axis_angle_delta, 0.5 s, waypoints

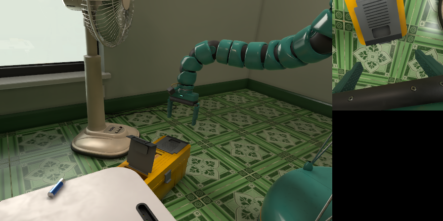R 577 -369 240, 3 9 -100, 93 -37 0, 110. Camera 471 554 663, 17 -91 -39, -98 -21 5

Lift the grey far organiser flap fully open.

position: 0.0 -0.1 -1.6; rotation: -0.45 -0.73 -0.51 0.3
